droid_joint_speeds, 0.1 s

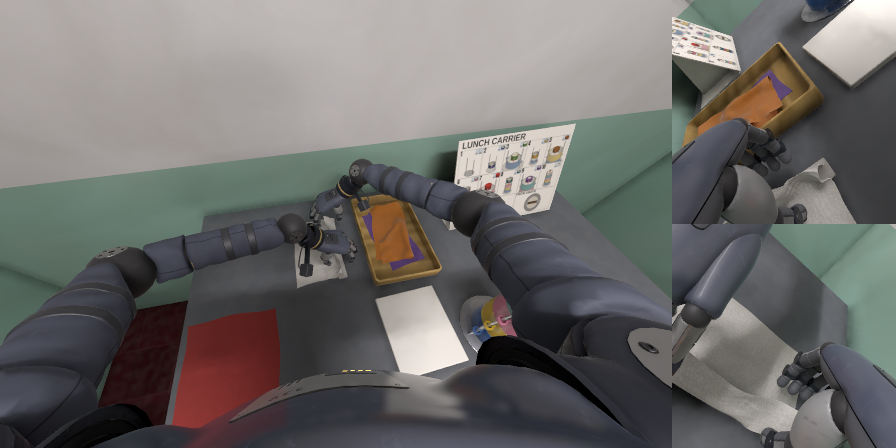R joints 62 21 -81 59 104 -57 -69, 578 -52 41, 1 1 -100, -4 100 1, 45, tips 15 17 124, 21 77 125, 4 77 125, -12 78 122, -27 80 109. L joints 57 23 -90 94 71 -42 -20, 426 -65 39, 1 -4 -100, -5 100 -4, 44, tips 15 -17 125, 21 -76 126, 4 -77 126, -13 -77 122, -28 -79 110. Torso joints 745. Base. Head -9 54. Camera 122 -11 666, 58 -9 -81, -15 -99 0

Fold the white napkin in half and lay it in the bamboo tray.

[0.02, -0.05, -0.02, 0.01, -0.03, 0.00, 0.14, 0.44, 0.000, 0.042, 0.000, 0.000, -0.043, 0.000, 0.000, -0.050, 0.001, 0.000, -0.040, 0.000, 0.005, -0.052, 0.000, 0.04, 0.01, 0.02, -0.06, 0.16, -0.09, -0.11, 0.46, 0.000, -0.051, 0.001, 0.000, 0.045, 0.000, 0.000, 0.043, 0.000, 0.000, 0.043, 0.000, 0.000, 0.042, 0.000, 0.000, 0.000, 0.000, 0.00, 0.00, 0.00]
